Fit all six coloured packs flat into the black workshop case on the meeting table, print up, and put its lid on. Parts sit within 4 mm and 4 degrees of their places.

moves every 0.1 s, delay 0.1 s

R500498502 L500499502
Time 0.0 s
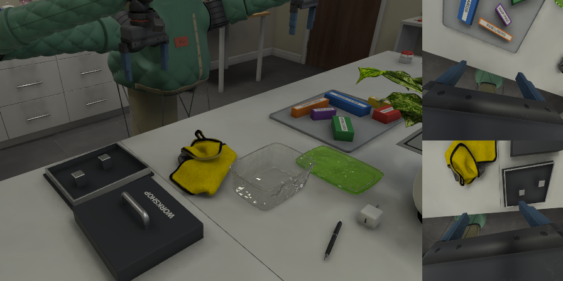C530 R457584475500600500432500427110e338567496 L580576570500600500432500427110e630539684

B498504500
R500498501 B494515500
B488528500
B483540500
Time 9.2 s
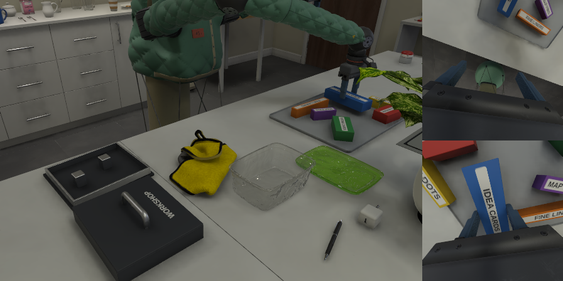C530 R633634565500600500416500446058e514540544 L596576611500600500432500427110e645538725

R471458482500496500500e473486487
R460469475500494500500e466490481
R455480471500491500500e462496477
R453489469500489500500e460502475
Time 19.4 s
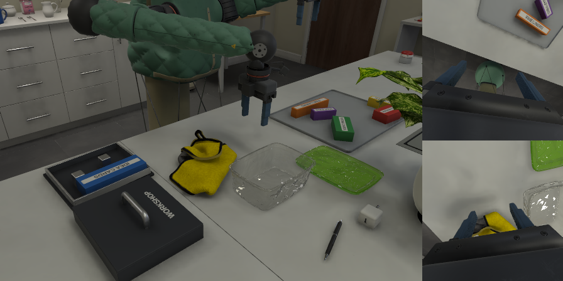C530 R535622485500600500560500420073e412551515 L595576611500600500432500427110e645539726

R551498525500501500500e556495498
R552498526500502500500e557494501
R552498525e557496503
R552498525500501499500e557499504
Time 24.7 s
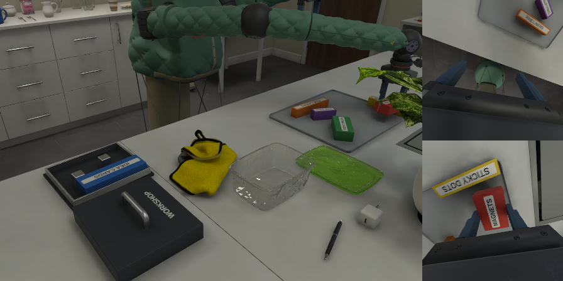C530 R662633541500600500553500415057e535561557 L596576611500600500432500427110e645538725

R455469486500505500500e466478472
R450481485501506500500e462485469
R447490483501508500500e460490469
R445494482501510501500e458494470
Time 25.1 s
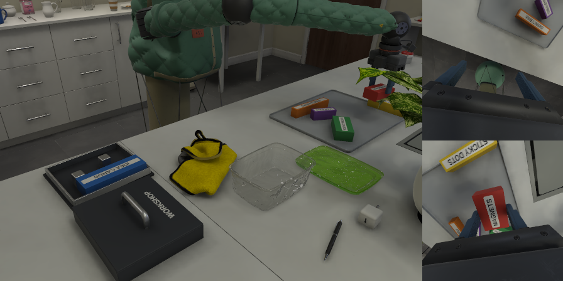C530 R647619536500600499548499412057e517548544 L595576611500600500432500427110e645538725

R445497483501510501500e458494473
R445498484500510500500e458495475
R444498484500510500500e457496477
R445499483501510501500e457500479
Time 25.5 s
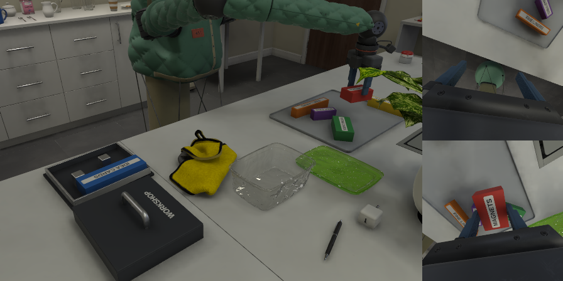C530 R622617529500600499534499406057e495541531 L596576611500600500432500427110e645538726

R445498483501510501500e458500481
R445500483500510501500e457500483
R445499483500511500500e456500485
R445498483500511500500e455500487
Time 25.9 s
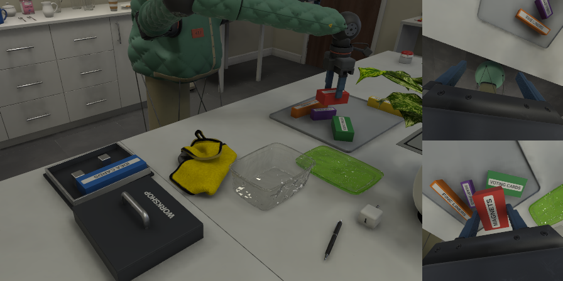C530 R602617523500600500522500402057e473538523 L595576611500600500432500427110e645538726

R445498483500510500500e456503488
R445498483500510501500e455504490
R445499483501510501500e455505492
R446499484501510500500e455506493
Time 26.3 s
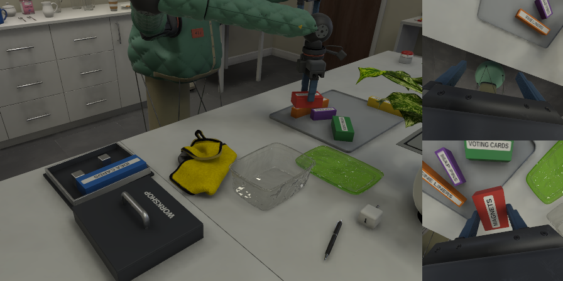C530 R579617516500600499507499400057e451537519 L595576611500600500432500427110e645538726

R447498484500510500500e455506495
R445498484500510501500e454509496
R447497485500510501500e456510498
R446498484500510500500e454510500
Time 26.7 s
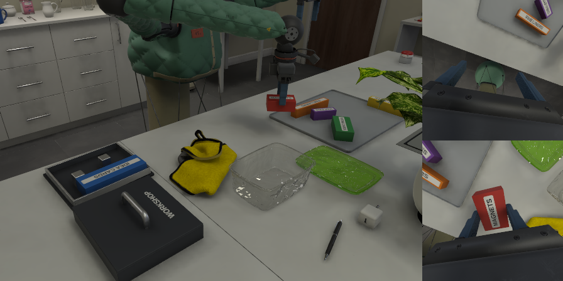C530 R553617509500600500490500400057e428539517 L595576611500600500432500427110e645538726

R448498484500510500500e455520499
R447498484500510501500e454529499
R446498484500510501500e454527502
R446498485500510500500e456521506
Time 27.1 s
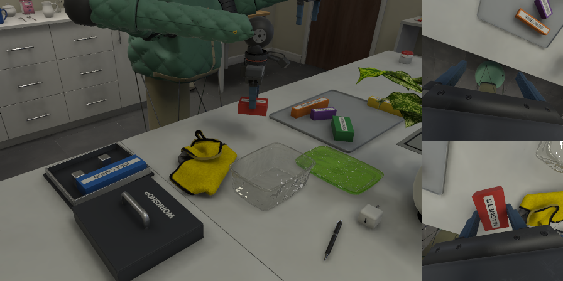C530 R530617502500600500475500403057e405547518 L595576611500600500432500427110e645538726

R447497485500510500500e458519508
R447497485500510501500e458519510
R448498484500510501500e461520511
R447498484500510500500e461522513
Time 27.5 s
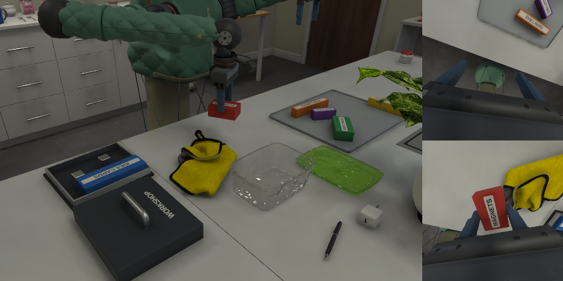C530 R507617495500600500462500408057e383556522 L595576611500600500432500427110e645539726

R446498484500510500500e460524515
R447497485500510501500e464525515
R447497484500510501500e466525516
R447498484499510501500
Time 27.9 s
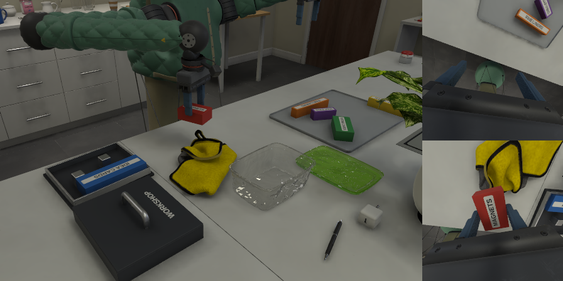C530 R484617489500600500448500414057e364567530 L595576611500600500432500427110e645539726

R448498485499510500500
R448497485500510500500
R447498484500510501500
R446499484500509501500
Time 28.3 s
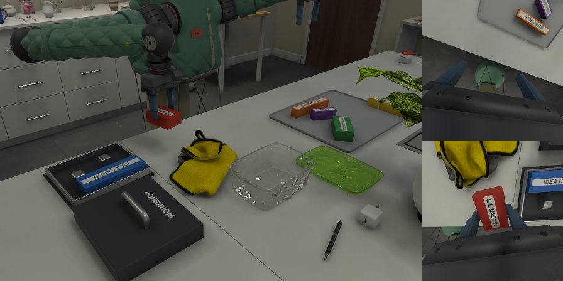C530 R462617482501600500436500423057e350580539 L595576611500600500432500427110e645539726

R447501484500508500500
R448505484500507500500e482525518
R454511486e485523516
R461516488499502501500e489519513
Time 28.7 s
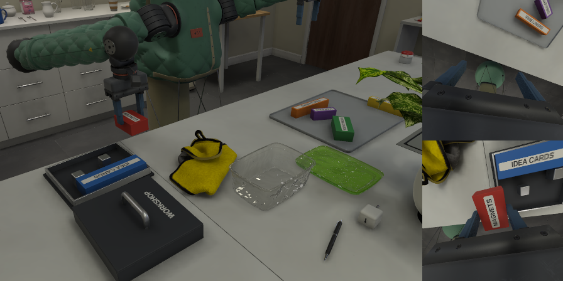C530 R439619475500600500427501431057e340592548 L595576611500600500432500427110e645539726

R475518493e492508509
R486516497500501500500e495498505
R495510500
R499504501
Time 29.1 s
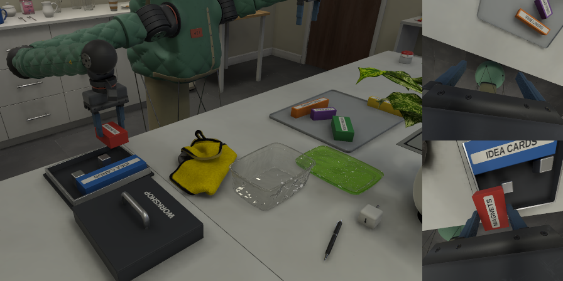C530 R427627472500600500426500433057e335598554 L595576611500600500432500427110e645539726

R500500501
R500499501
hold
hold
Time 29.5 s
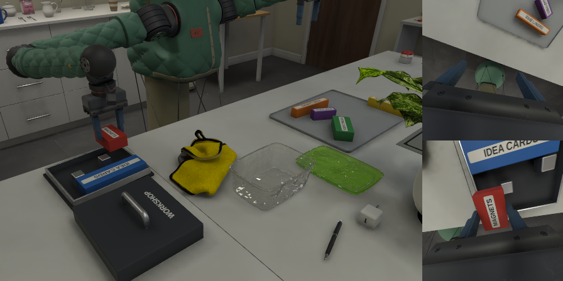C530 R427629471500600500426500433057e334598555 L595576611500600500432500427110e645539726

hold
R501501501
R501505501
R501508501
R500508501
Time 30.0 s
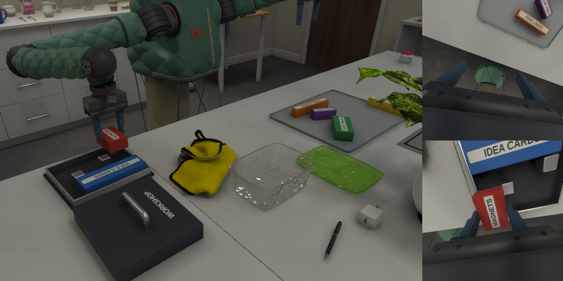C530 R427630471500600500426500433057e334598555 L595576611500600500432500427110e645539726

R500509501
R500511501
R500512501
R499512501
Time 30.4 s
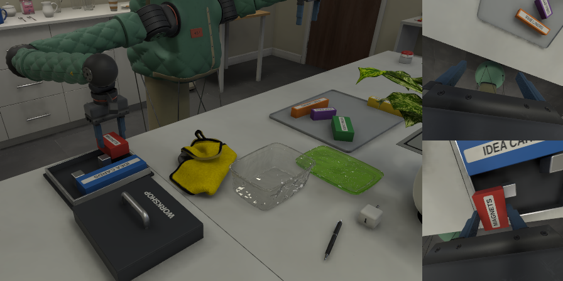C530 R427635471500600500426500433057e334598555 L595576611500600500432500427110e645539726

R499511502
R500508502
R500503502
R500499501
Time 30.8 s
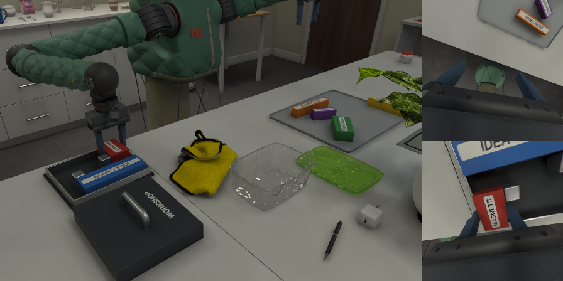C530 R427641471500600500426500433057e333598556 L595576611500600500432500427110e645539726

hold
hold
R500499501499500500510
R500499501499500500507
hold
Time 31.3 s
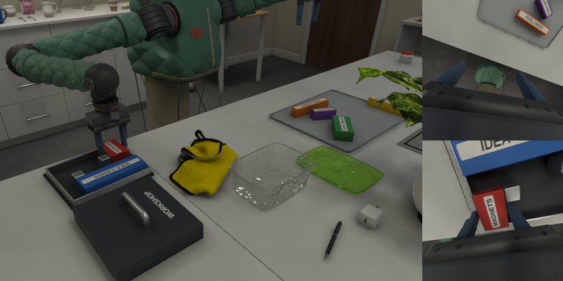C530 R427641471500600500426500433067e333598556 L595576611500600500432500427110e645539726

hold
R500494501
R500487501
R504476503e507496492
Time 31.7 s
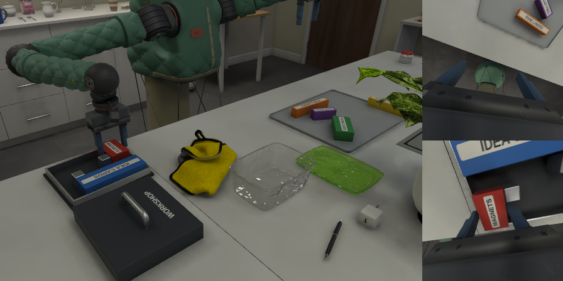C530 R427640471500600499426500433064e333598556 L595576611500600500432500427110e645539726

R512465507e509493489
R524462511e515487483
R537466516
R546477520
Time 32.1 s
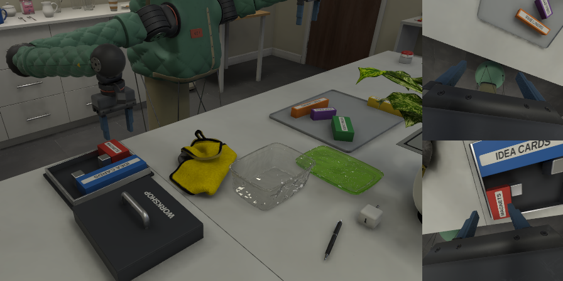C530 R434627474500600499426500433064e336596553 L595576611500600500432500427110e645539726

R550487522
R553492522501500500478
R553496522
R551497522
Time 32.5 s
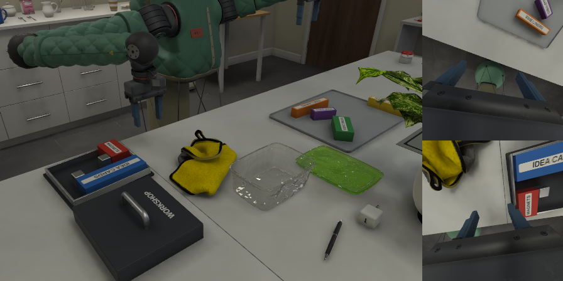C530 R453623481499600500426499433064e345586543 L595576611500600500432500427110e645539726

R553498523
R553498523e537470476
R553498523
R553497523499501499500
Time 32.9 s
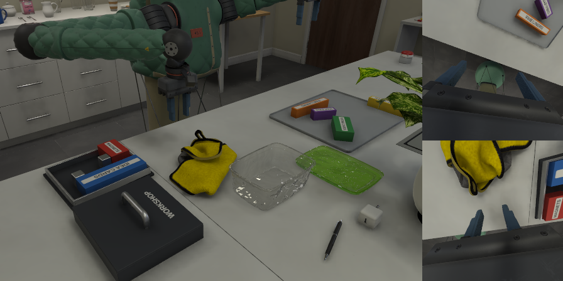C530 R478623491499600500426500433042e357575534 L595576611500600500432500427110e645539726

R552499523
R552498523e548472480
R551498522e550472482
R553498522e553473483
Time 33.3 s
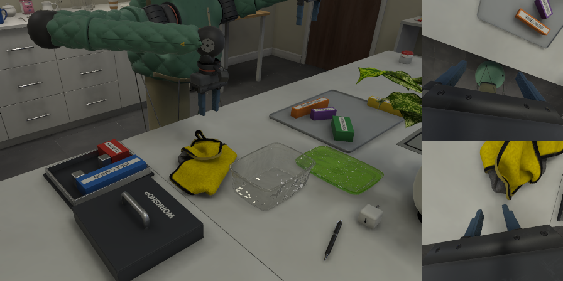C530 R501623499500600499425499434042e374564525 L595576611500600500432500427110e645539726

R553498522
R552498522
R553498523
R552498523e559483491
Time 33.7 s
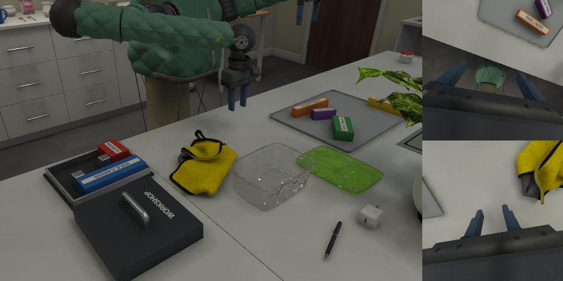C530 R523623508499600499425499434042e395554519 L595576611500600500432500427110e645539726

R551498522500501499500e559483494
R552498522e559488495
R553498523e562491497
R552499522500500500500e560493499
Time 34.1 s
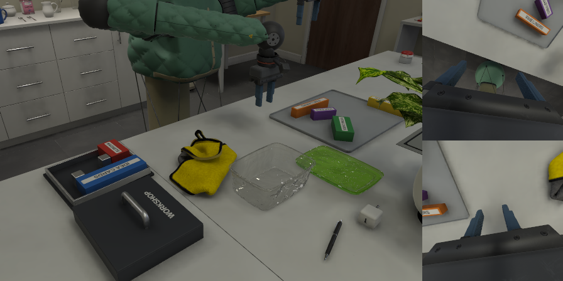C530 R546623516500600500424499435042e418547515 L595576611500600500432500427110e645538726

R553498522e562493502
R553498523e561496504
R552498523e560498506
R552498522e560500508
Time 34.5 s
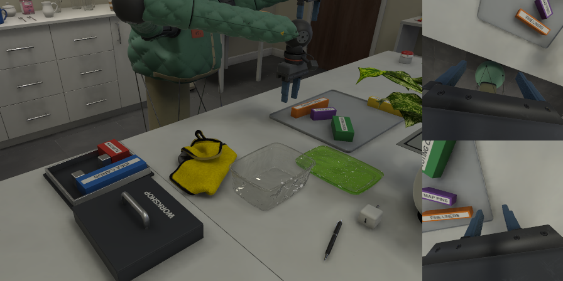C530 R566623524499600500424499435042e442543516 L595576611500600500432500427110e645538725

R551498522e559502510
R552498523500501499500e560503513
R552499522e559504515
R552498522e559506517
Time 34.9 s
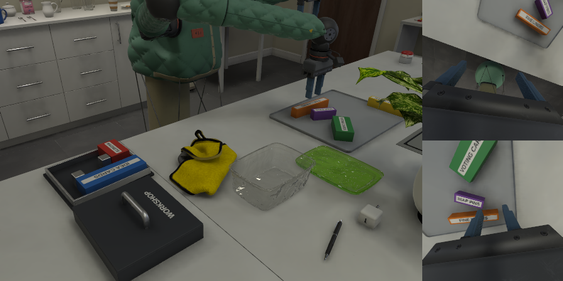C530 R591623534499600500424499435042e465542520 L595576611500600500432500427110e645538725

R552498522e558509519
R551499522e557509522
R550499521e556511524
R550498521e555512526
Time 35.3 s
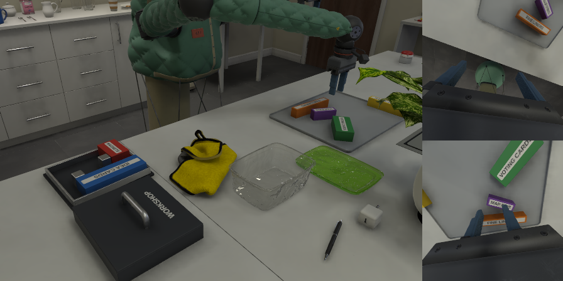C530 R614623542499600500424499435042e487542527 L596576611500600500432500427110e645538726

R551499522e557516529
R552498521e556517532
R552498521e556519535
R551499521e555521538
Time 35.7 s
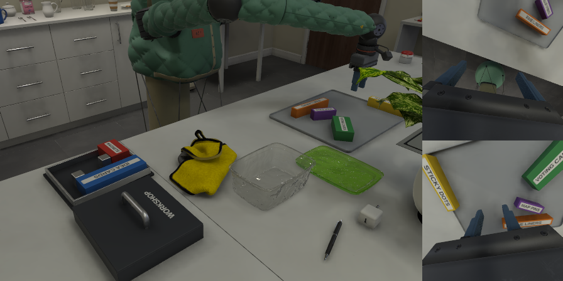C530 R637623551499600500424499435042e509545538 L596576611500600500432500427110e645538726

R549501521500501499500e555522542
R547503520
R545505518
R537507515
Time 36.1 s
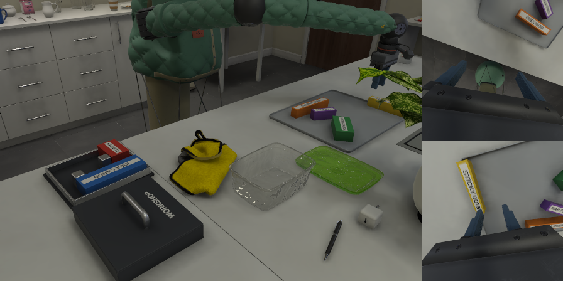C530 R658624559499600500423500436042e529552554 L596576611500600500432500427110e645538725

R525509510
R513508504
R504505501
R500502500
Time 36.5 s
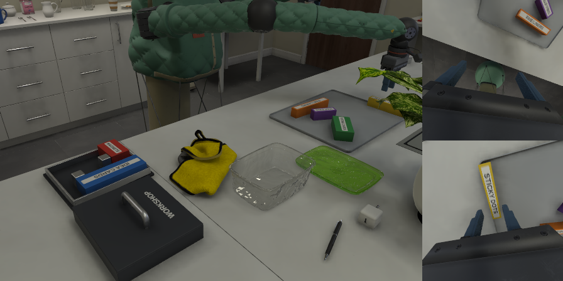C530 R669628563500600500423500436042e541559565 L596576611500600500432500427110e645538725

R498501500
hold
hold
hold
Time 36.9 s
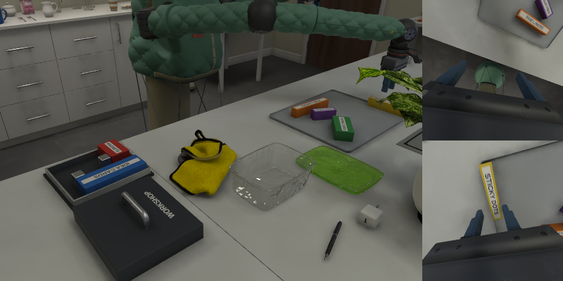C530 R669629563500600500423500436042e542560565 L596576611500600500432500427110e645538725

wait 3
R497499499
R496499498
hold
hold
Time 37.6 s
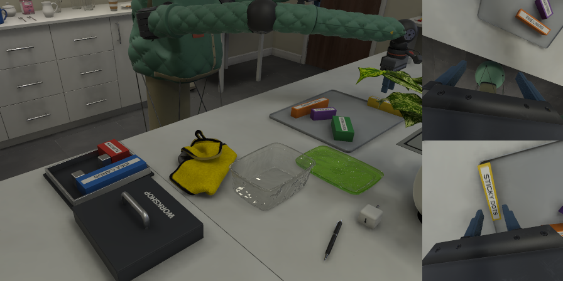C530 R668629562500600500423500436042e541560565 L596576611500600500432500427110e645538725

hold
R500503498
R502509495e515516515
R504519492
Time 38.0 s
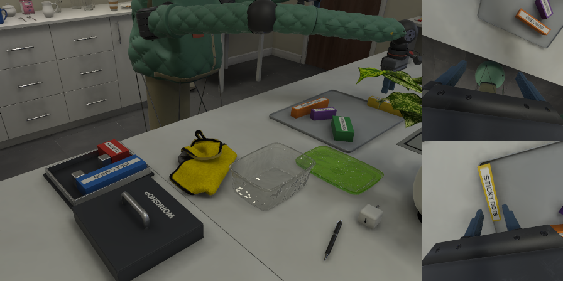C530 R669631562500600500423500436042e541561565 L596576611500600500432500427110e645538725

R505523491
R502522494
R500513498
R498505500
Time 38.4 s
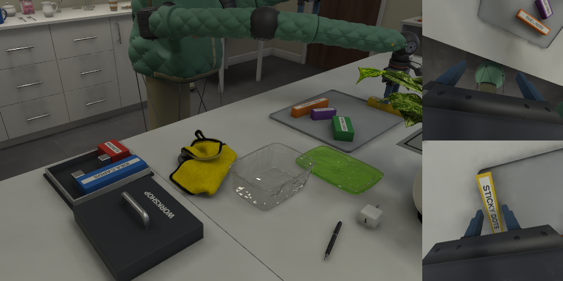C530 R671639559500600500423500436042e544567567 L596576611500600500432500427110e645538725

hold
R498498500
hold
R498499500500500500460
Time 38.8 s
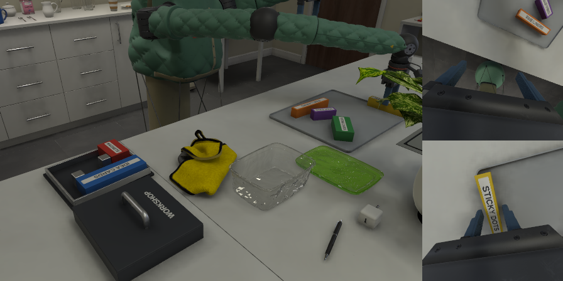C530 R671641559500600500423500436042e544568567 L595576611500600500432500427110e644538725

R498498500500501500460
R498498500500501500460
R498498500500500500470
R498497500
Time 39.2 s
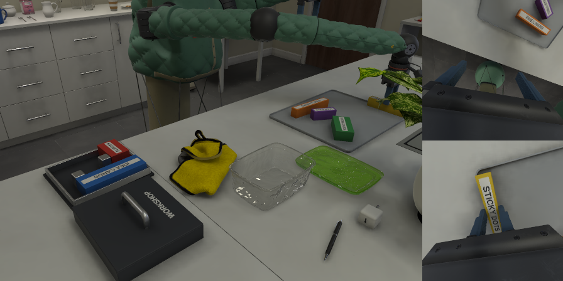C530 R671641559500600500423500437027e544568567 L596576611500600500432500427110e645538725

R498491500
R498482500
R496467499
R491456497e501485505
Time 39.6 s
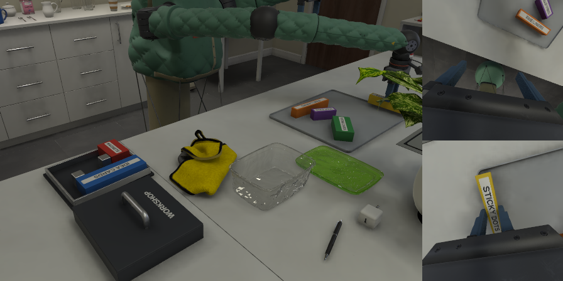C530 R671636559500600500423500436026e544566567 L596576611500600500432500427110e645538725

R478455491500498500500e489478490
R466460486500496500500e476478476
R455471479500495500500e467481466
R450483477500493500500e463488463
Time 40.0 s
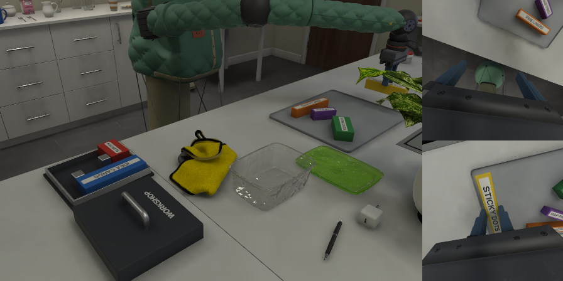C530 R660619555500600499425500433026e535553559 L595576611500600500432500427110e645538725

R448491476501491501500e461493464
R448495477501490501500
R446498476500489501500
R445499476500489501500e458503468
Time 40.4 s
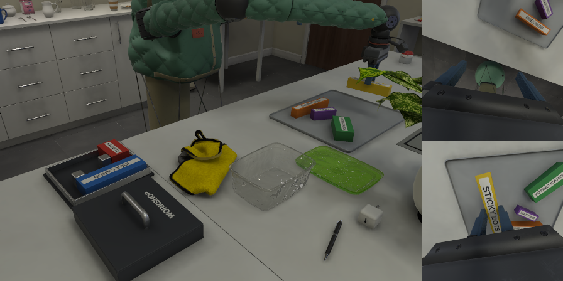C530 R642616546500600499433500426026e515545543 L596576611500600500432500427110e645538725

R445499475501489501500e458503471
R446499475501489500500e457501474
R446499475500489500500
R447499476500489501500
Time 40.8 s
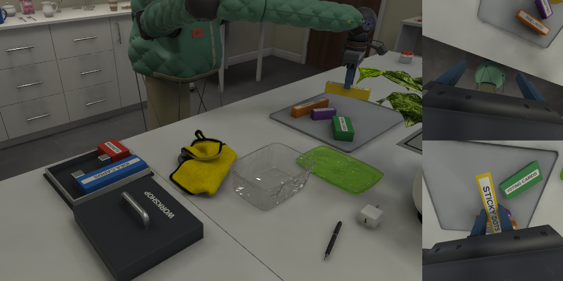C530 R616616535501600500448500415026e493543529 L595576611500600500432500427110e645538726

R447499476500489501500e458507480
R446499476501489501500e455506482
R446499476501489500500e454507483
R447499476500489500500e455509485
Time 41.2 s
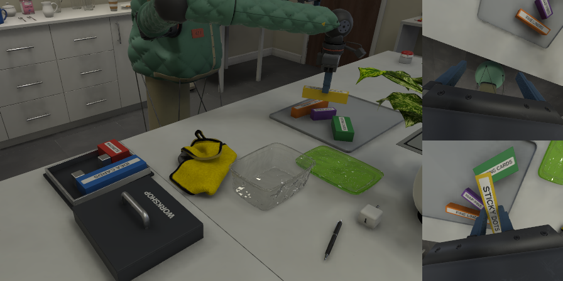C530 R594616526500600500462500407026e471543521 L595576611500600500432500427110e645538726

R446499476500489500500e455510487
R447499477500489501500e456510490
R447498476500489501500e456510492
R448498476500489501500e455512493
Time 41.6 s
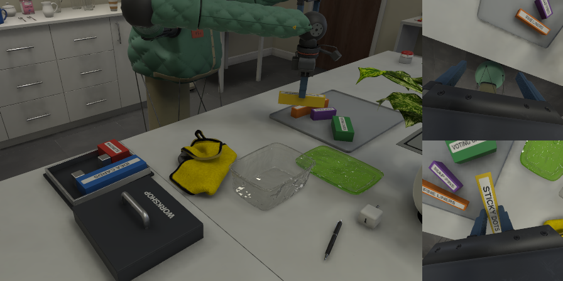C530 R572616516500600500478500402026e448546516 L595576611500600500432500427110e645538726

R447498476500489500500e455512495
R449498478500489500500e457512497
R448498478500489501500e456512499
R449498478500489501500e458511501
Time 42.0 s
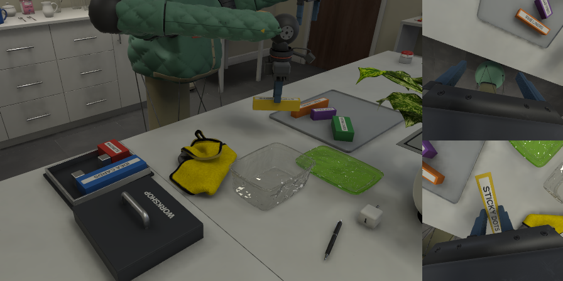C530 R549616506501600500494500400026e425550514 L595576611500600500432500427110e645538726

R448498477500489501500e458514502
R448498478500489500500e459514504
R449498478500489500500e459513506
R449498477499490500500
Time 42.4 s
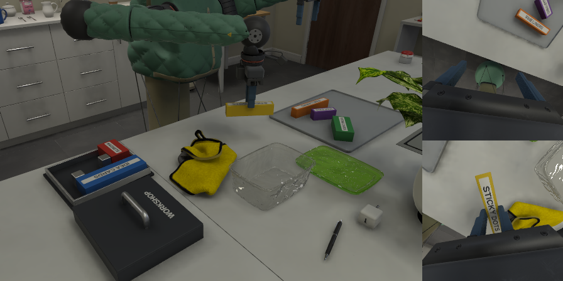C530 R529616497500600500509500400026e404555516 L595576611500600500432500427110e645538726

R448498477499489501500
R448498478500489501500
R448498477500489501500e464514511
R447498477500489500500e466514512
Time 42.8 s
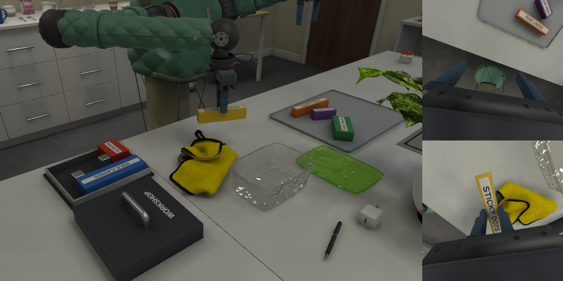C530 R505616486500600500527500404026e385562521 L595576611500600500432500427110e645539726

R448497477500489500500e469515512
R449498478500490501500e471516512
R448498478499490501500e472516513
R448498477499489500500e473514514
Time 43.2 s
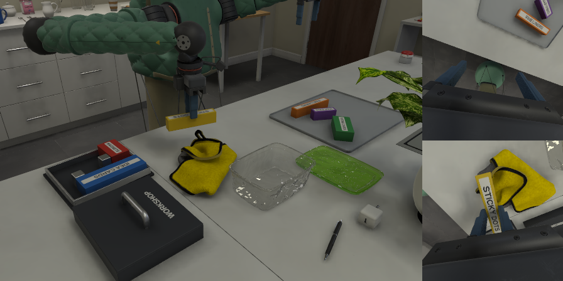C530 R482616477500600500541500409026e369569527 L595576611500600500432500427110e645539726

R447498476500489500500
R448497477500489501500
R449498478500489501500
R449499478499490500500
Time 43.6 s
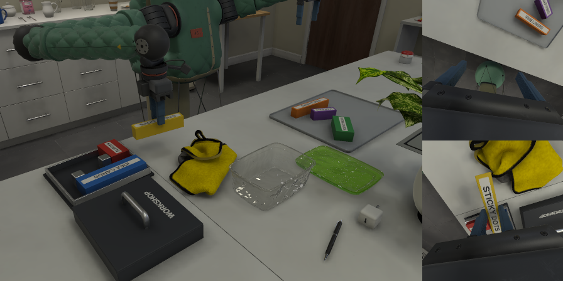C530 R463616468500600500554500416026e356576535 L595576611500600500432500427110e645539726

R448501477499491500500
R450505478500493501500
R454511480500496501500
R460517483499498500500
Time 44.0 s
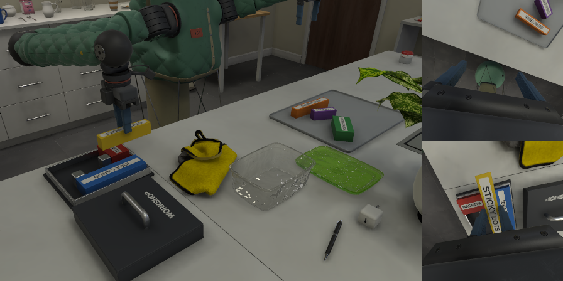C530 R438618457500600500565500424026e347583541 L595576611500600500432500427110e645539726

R474518489499499500500
R486516495
R495511499
R498505501
